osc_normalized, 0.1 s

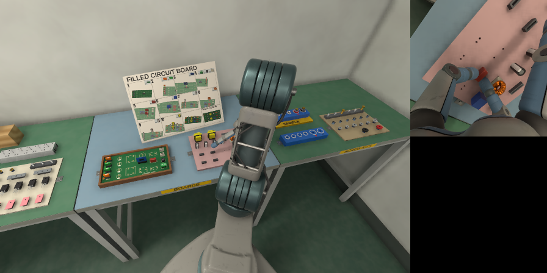R 380 -358 793, 14 7 -99, 92 -39 10, 8, tips 0 -13 158, 124 0 138, 0 14 158, -124 0 138. Base. Head -37 45. Camera 5 114 1436, 56 -42 -71, -60 -80 0

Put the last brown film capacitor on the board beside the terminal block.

[0.000, 0.000, 0.006, 0.000, 0.000, 0.000, 1.00, 0.000, -0.001, 0.006, 0.000, 0.000, 0.000, 0.000, 0.003, 0.007, 0.000, 0.000, 0.000, 0.000, 0.000, 0.000, 0.000, 0.000]
